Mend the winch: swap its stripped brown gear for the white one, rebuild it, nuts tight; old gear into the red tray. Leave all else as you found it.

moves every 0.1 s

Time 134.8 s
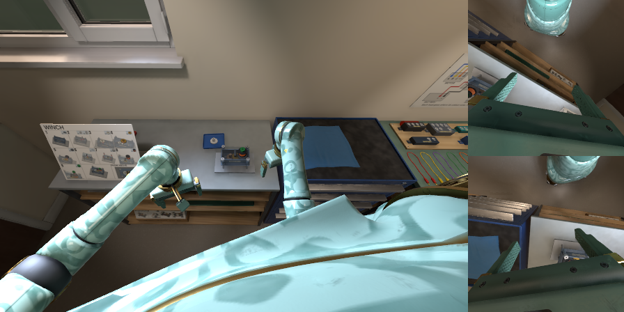C555 R536658339500600501407501464110e536615267 L451644303500600500406500465110e404600248 E479555

hold
L489500498
L473499495
L456499492
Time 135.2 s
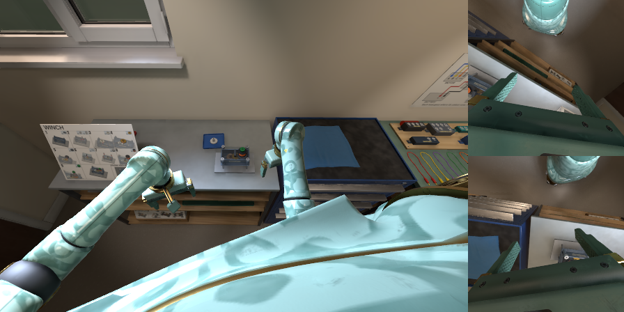C555 R536658339500600501407500464110e536615267 L445644302500600500406500465110e400600245 E479555

L446500491
L441500490e469492472
L440500490e472491471
L440499490e473488472
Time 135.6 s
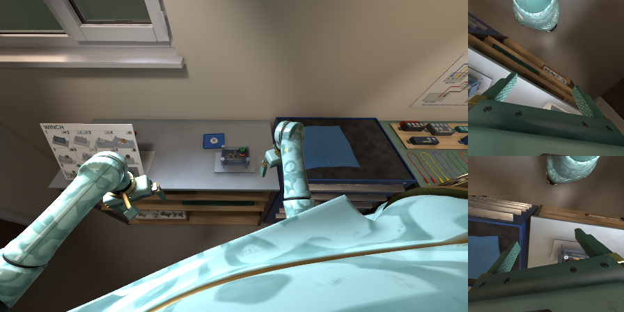C555 R536658339500600501407501464110e537615267 L418644297501600500406501465110e387596234 E479555

L440499490e475486474
L440499490e478485475
L440500489e481485477
L445499490e485487481
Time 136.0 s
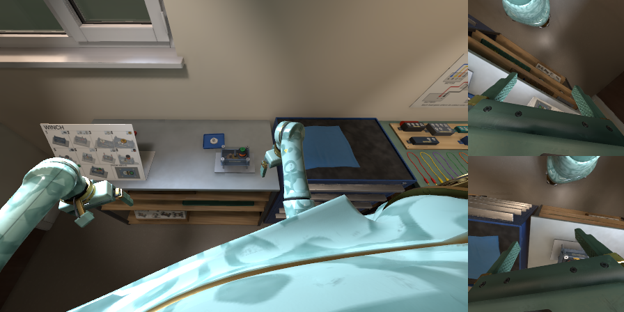C555 R536658339500600501407501464110e537615267 L392644293501600500406501465110e377590223 E479555

L453499492
L465499495
L479499497
L491500498
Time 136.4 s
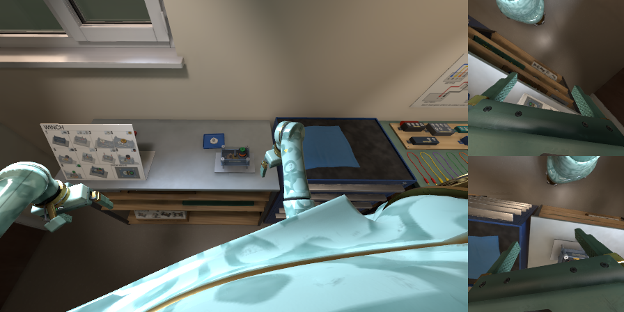C555 R536658339500600501407501464110e537615267 L380644291501600500406501465110e373586219 E479555

L497500499
hold
hold
hold
Re511501500
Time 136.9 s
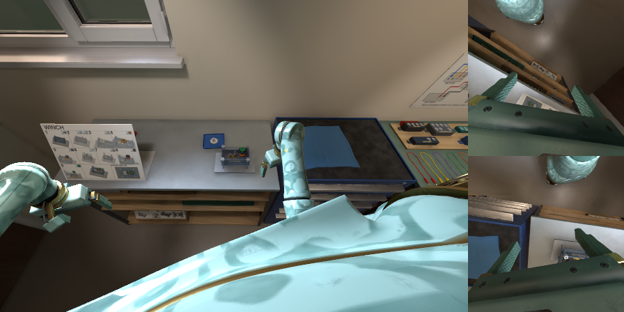C555 R536658339500600501407501464110e537615267 L379644291500600500406500465110e373586219 E479555

Re520502501
R501500499e519502501
hold
hold
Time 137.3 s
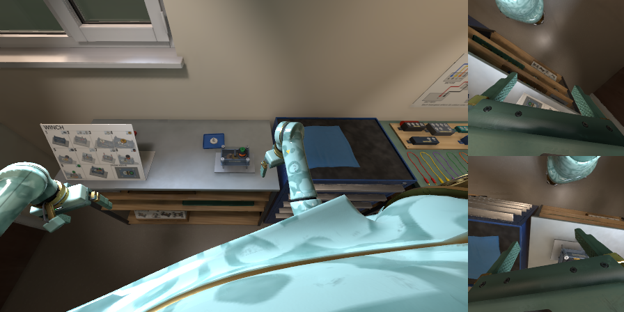C555 R536658339500600501407501464110e543616268 L379644291500600500406500465110e373586219 E479555

hold
hold
B503504495
B508510488
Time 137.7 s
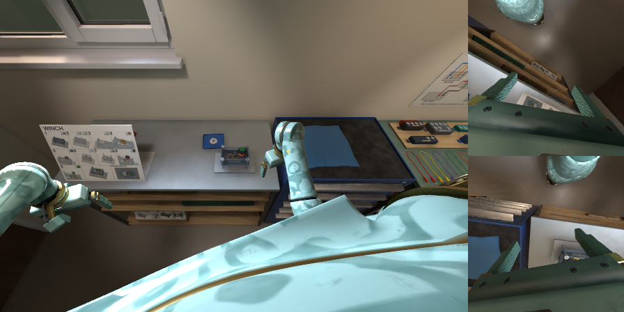C555 R536658339500600501407500464110e542616268 L379644291500600500406500465110e373586218 E479555

B513517480
B518522473
B523528466
B526532461
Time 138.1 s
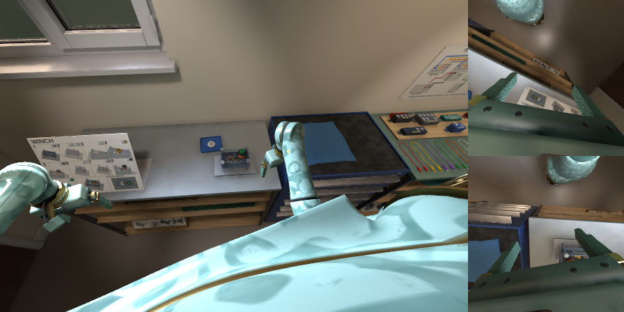C555 R536658339500600501407500464110e543616268 L379644291500600500406500465110e373586219 E479555

B529535457
B531537455
B532538454
B531537454
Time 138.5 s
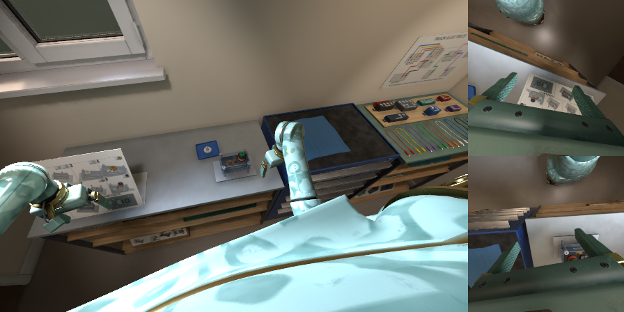C555 R536658339500600501407501464110e545616268 L379644291500600500406500465110e376586216 E479555

B530535456
B527532460
B524529465
B519524471
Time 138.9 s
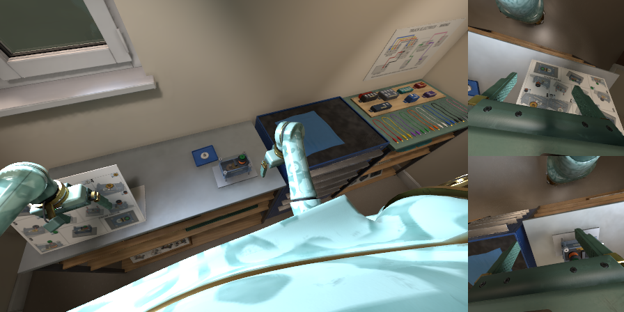C555 R536658339500600501407501464110e544616268 L379644291500600500406500465110e375586217 E479555

B514518478
B509512486
hold
hold
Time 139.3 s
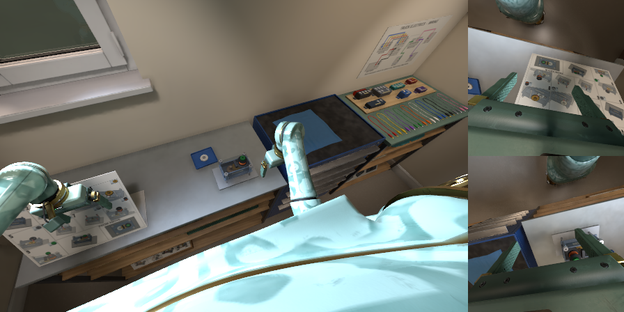C555 R536658339500600501407501464110e543616267 L379644291501600500406500465110e374586219 E479555

hold
hold
hold
hold
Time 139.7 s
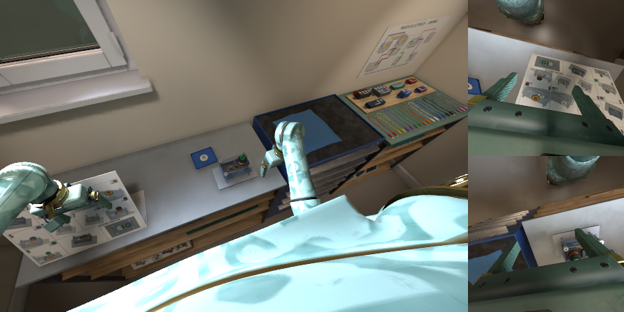C555 R536658339500600501407501464110e543616268 L379644291500600500406500465110e373586219 E479555

hold
hold
hold
R501500501501499499500
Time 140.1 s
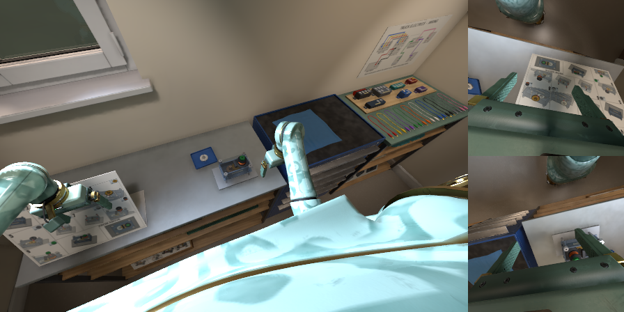C555 R536658339500600501407501464110e543616268 L379644291500600500406500465110e373586219 E479555

R502501502502496498500
R504502503503493497500
R505502505505491495500e504501497
R506502508506488494500e506501496
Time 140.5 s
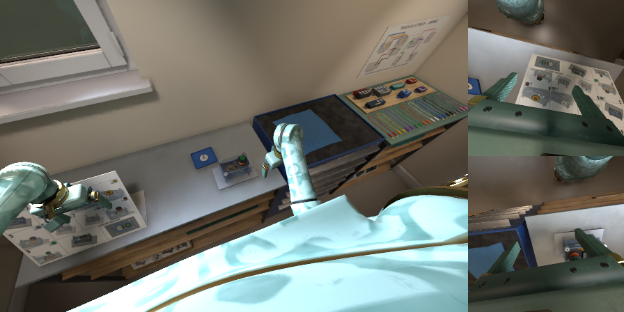C555 R537659341505600505410507456110e544616267 L379644291500600500406500465110e373586219 E479555

R506502511508485493500e506501495
R505502513509482492500e506501494
R504502514510480490500e507501492
R501500516512478490500e508501491
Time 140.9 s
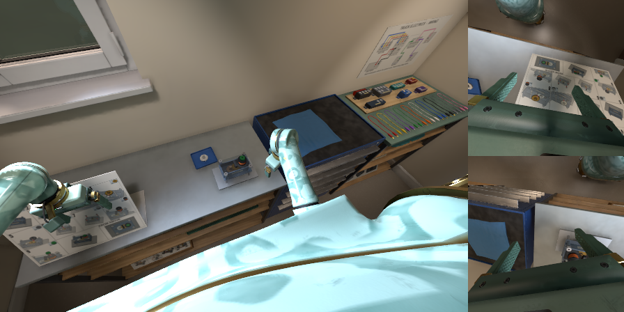C555 R540660347515596523430527434110e546616265 L379644291500600500406500465110e373586219 E479555

R498499518514475490500e509501490
R494497519515473489500e510501489
R489495520516471488500
R485492520517469487500
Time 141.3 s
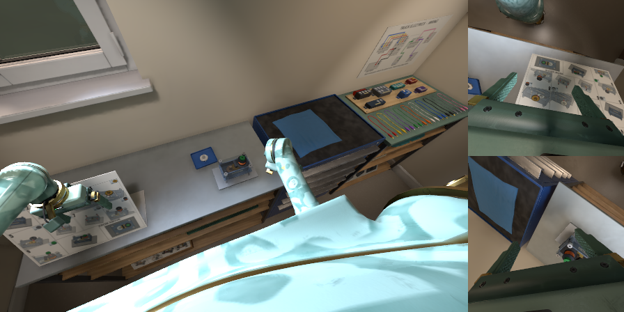C555 R536659355516586549467552421110e550617261 L379644291500600500406500465110e373586219 E479555

R481488519519467487500
R477484518521466485500e515500488
R476479517523465482500e515499488
R475472515525464479500e518498489
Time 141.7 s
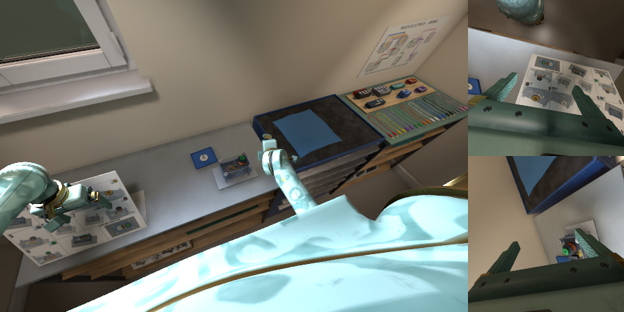C555 R526651363502563578521576438110e556617256 L379644291500600500406500465110e373586219 E479555

R475465513528463476500e521497492
R473459511532462472500e522496495
R469454509536462467500e522496501
R462451504539462464500e521495508
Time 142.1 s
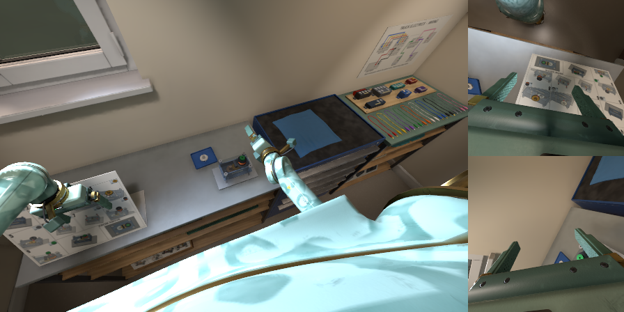C555 R516636367478531592568572491110e565615255 L379644291500600500406500465110e373586219 E479555

R455452498541463463500e519495515
R447457491543463463500e515494521
R440467482545462463500
R436478473545461465500
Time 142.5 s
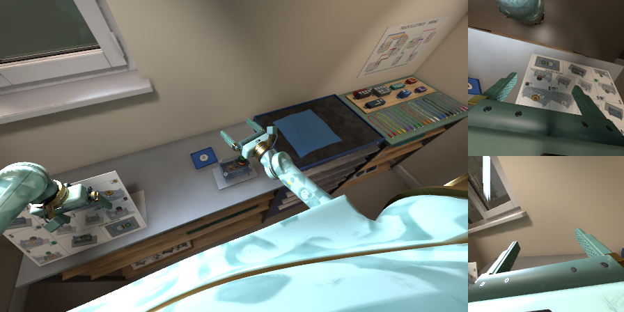C555 R490618362432497573573500568110e572613263 L379644291500600500406500465110e373586219 E479555

R436490464544459467500
R440503457541457468500
R448517451538457469500e497488544
R459530449535456469500e492487542
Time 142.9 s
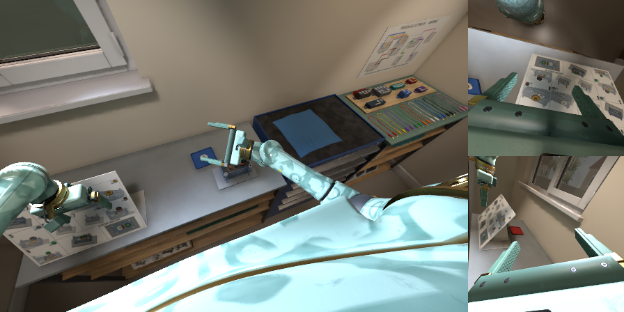C555 R468619346404505528519439577110e572609280 L379644291500600500406500465110e373586219 E479555

R473541451531457468500e490484543
R491548459527459467500e490480543
R508552472525462465500e489479541
R524551487524466464500
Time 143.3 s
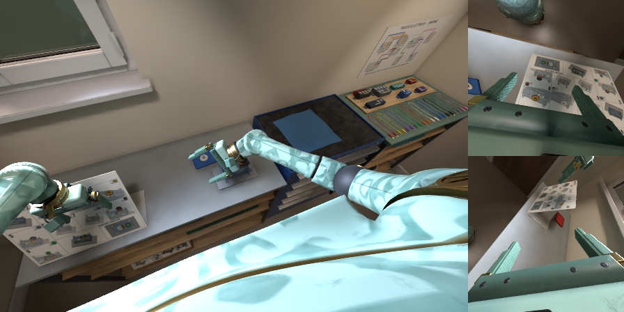C555 R464642327419555479441424529110e568602297 L379644291500600500406500465110e373586219 E479555

R536546502523471464500
R544538516521476466500
R547529526520480468500
R547519531519483470500
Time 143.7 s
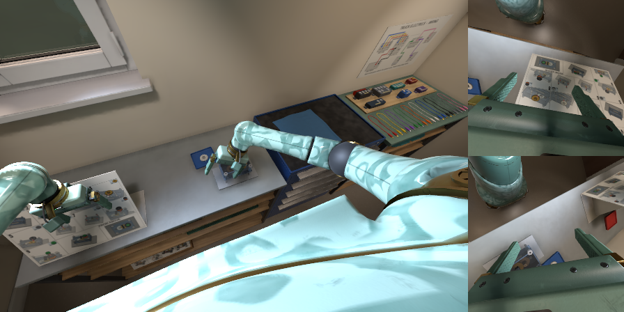C555 R482657334462591480410459484110e564593308 L379644291500600500406500465110e373586219 E479555

R544511533517487473500e494480519
R539505532514490477500e495482516
R532500528511493482500e496486512
R524498523509495486500e497490509
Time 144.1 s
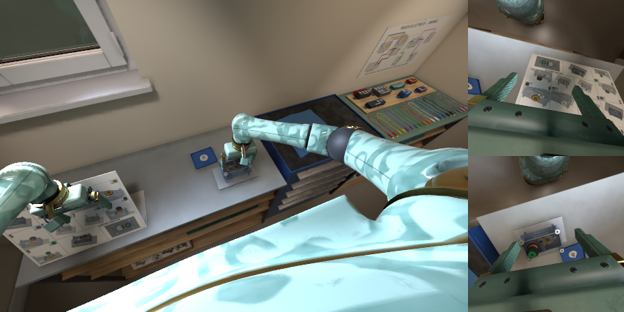C555 R497659346493600495406492467110e562586315 L379644291500600500406500465110e373586219 E479555

R517497516507497491500
R509498508504498495500
hold
hold
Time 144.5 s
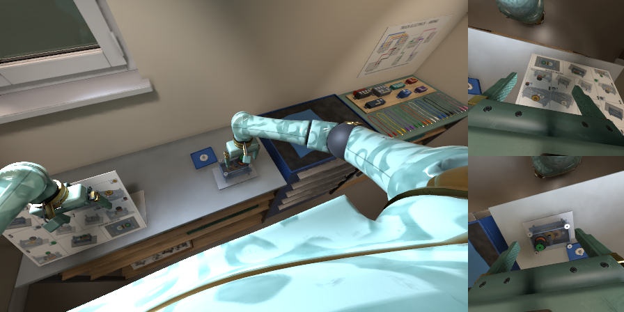C555 R500659350500600500407500464110e562585316 L379644291500600500406500465110e373586219 E479555

R500499500
hold
R500499500
hold
Re501503501 Le498502500
L500499500
Re502505502 Le497505500
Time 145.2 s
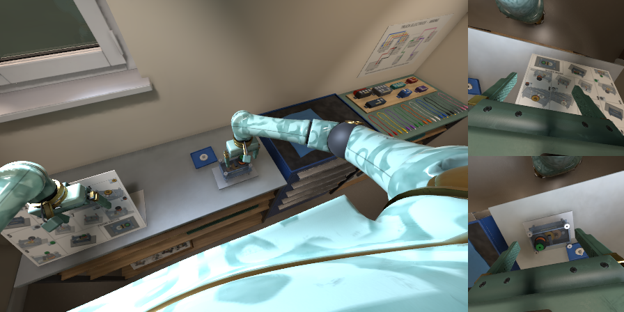C555 R500658350500600500407500464110e562584317 L379643291500600500407500464110e373585219 E479555

Re502505503 Le497505500
R500499499e503506503 Le496506500
Re503506503 Le496505500
Re503507503 L500499499e496507500
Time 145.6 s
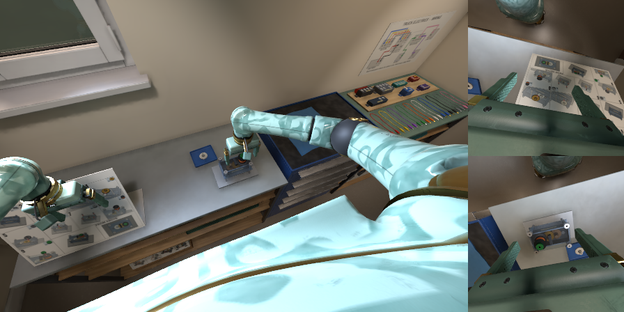C555 R500653349500600500407500464110e564583318 L379639291500600500407500464110e371584219 E479555

Re503507504 Le496507501
Re503508504 L501499500e495507501
Re503509504 Le495508501
Re503509504 Le495508501
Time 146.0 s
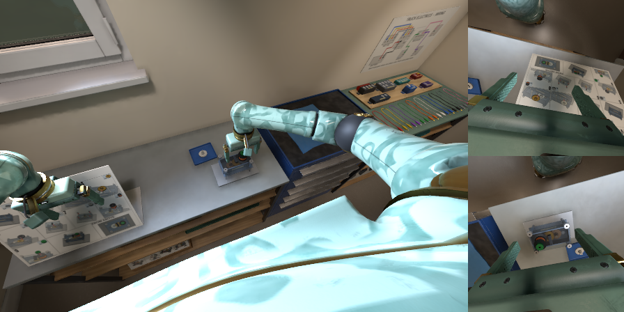C555 R500647349500600500407500464110e565580319 L379632291500600500407500465110e369581219 E479555

Re503509505 Le494508502
Re503510505 Le494509502
Re503511505 Le494509502
Re502510506 L500499500e494509502
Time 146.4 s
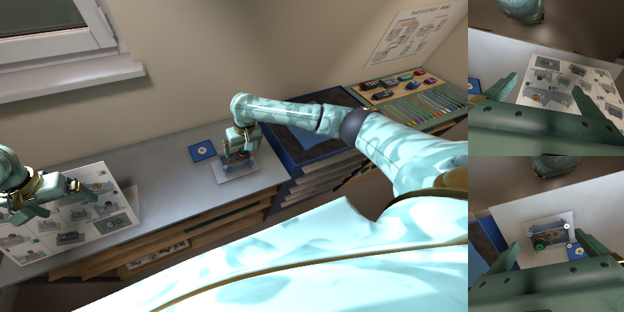C555 R501639348500600501407500464110e567576320 L380624290500600500407500464110e367577219 E479555

Re502510506 Le494509503
Re502510506 Le494509503
Re502511506 Le494508503
R500499500e502510506 L501499500e494508503
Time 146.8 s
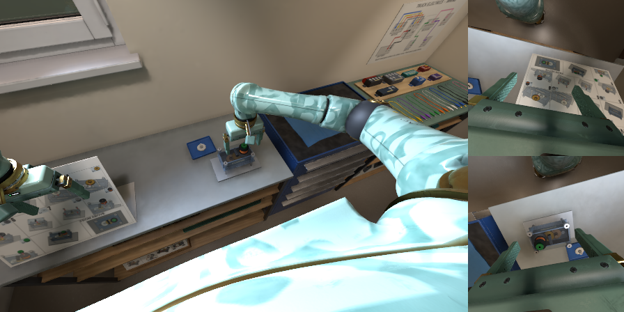C555 R501631348500600501407500464110e569572322 L380616289500600500407500465110e365572219 E479555

Re502510506 Le494508503
Re501510507 Le494508503
Re501510507 Le494509503
R500500500499500500500e501509507 Le494509503
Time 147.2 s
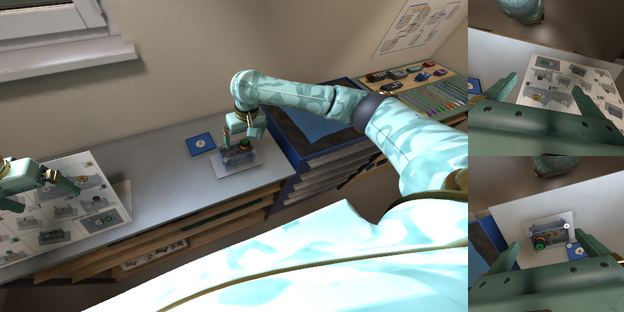C555 R501623347500600501407500464110e570569323 L380608288500600500407500464110e363568219 E479555

Re501509507 Le494508503
Re501509507 Le494508503
Re501510507 Le495508503
Re501509507 L501500499e495508503
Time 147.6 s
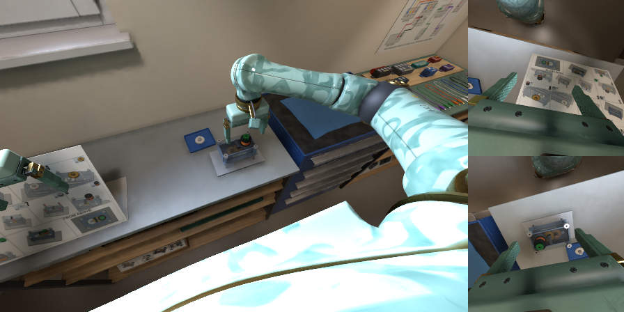C555 R502612345500600500407500464110e571562324 L381598286500600500407500464110e361561219 E479555

Re501508507 Le495508503
Re501508507 Le495508504
Re500509507 Le495509504
Re500509507 Le496509504
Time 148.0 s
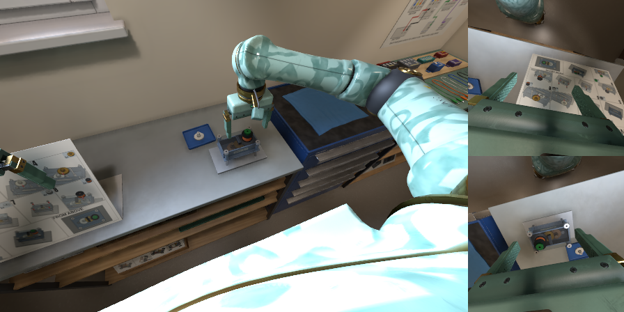C555 R503604343500600500407500464110e573558325 L382590284500600500407500464110e360556219 E479555

Re500508507 Le496508504
Re500507507 Le496508504
Re500507507 L501500500e496508504
Re500507507 Le496508504
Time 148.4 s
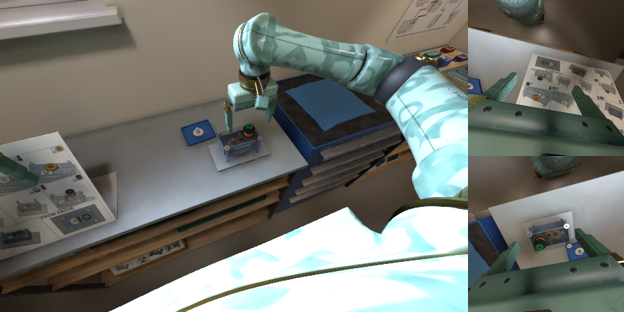C555 R504594340500600500407500464110e574551325 L383579282500600500407500465110e359549218 E479555

Re499508507 L500500500500500499500e496508504
Re499507507 Le496508504
Re499507507 Le497508505
Re499507506 Le497508505
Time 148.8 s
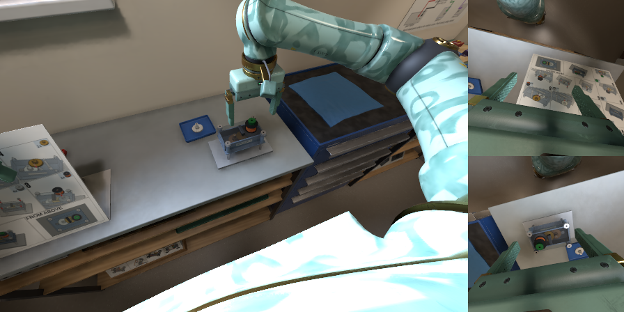C555 R505584337500600500407500464110e575544325 L384569279501600500407500465110e359543216 E479555

Re499506506 L501500500500500500500e497506504
Re499506506 Le497503503
Re499506505 L501500499e498499500
Re499505504 Le499495498
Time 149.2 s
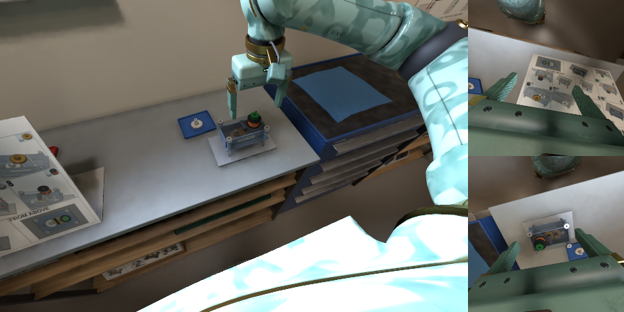C555 R506575334500600500407500464110e576538324 L385561275500600500407500464110e359535214 E479555

Re499504504 Le499493497
Re499504504 Le500493497
Re499503503 Le501493496
R500500499e499503502 L500500500e501493496
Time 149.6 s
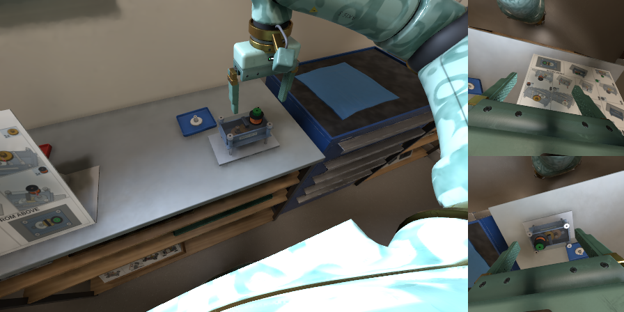C555 R507569331500600500407500464110e577534323 L386555273500600499407500464110e360526210 E479555

Re499503502 Le502493496
Re499503503 L501501500e502494497
Le502495498
R500501501
